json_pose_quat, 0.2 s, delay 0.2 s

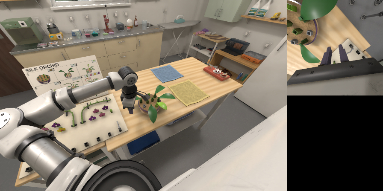R 589 -136 129, 1 0 -100, -82 58 -1, 24. Base. Camera 242 -36 605, 62 -31 -72, -45 -89 0
{"arm": {"position": [0.589, -0.136, 0.129], "rotation": [0.003, -0.461, 0.887, -0.002], "gripper": 0.024}, "base": [0.000, 0.000, 0.000]}

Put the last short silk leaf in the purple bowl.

{"arm": {"position": [0.580, -0.016, 0.121], "rotation": [0.004, -0.722, 0.691, 0.005]}}
